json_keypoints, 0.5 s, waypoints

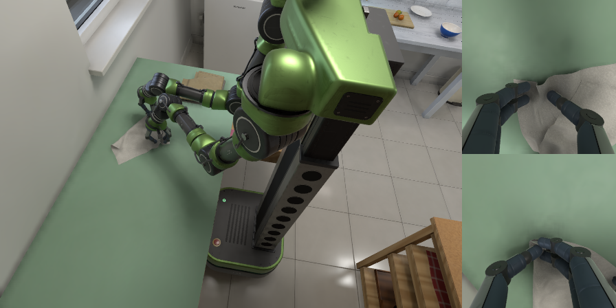R 591 -263 175, 9 -2 -100, -96 27 -9, 0, tips 0 -4 141, 12 7 144, -12 7 144. L 495 -121 159, -2 -1 -100, 91 41 -2, 26, tips 0 21 145, 12 -22 147, -12 -22 147. Base. Camera 147 617 1190, 1 -58 -82, -98 -15 9
{"right": {"points": [580.0, -260.1, 294.5, 600.5, -265.8, 176.0, 581.3, -260.4, 174.1], "thumb": [0.0, -3.6, 141.0], "index": [11.5, 6.5, 144.1], "middle": [-11.5, 6.5, 144.4]}, "left": {"points": [496.9, -120.4, 279.1, 515.9, -111.6, 158.7, 474.1, -130.5, 159.5], "thumb": [0.0, 21.2, 145.1], "index": [11.5, -21.7, 146.8], "middle": [-11.5, -21.9, 146.8]}, "base": [0.0, 0.0, 0.000]}

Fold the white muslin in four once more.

{"right": {"points": [580.6, -260.3, 293.8, 601.0, -265.9, 175.3, 581.8, -260.5, 173.4], "thumb": [0.0, 7.0, 135.7], "index": [11.5, -3.1, 139.6], "middle": [-11.5, -4.1, 139.3]}, "left": {"points": [497.4, -118.3, 274.6, 503.4, -116.0, 154.4, 485.0, -124.5, 155.0], "thumb": [0.0, 8.0, 141.9], "index": [11.5, -10.0, 144.0], "middle": [-11.5, -10.1, 144.0]}, "base": [0.0, -0.2, 0.000]}
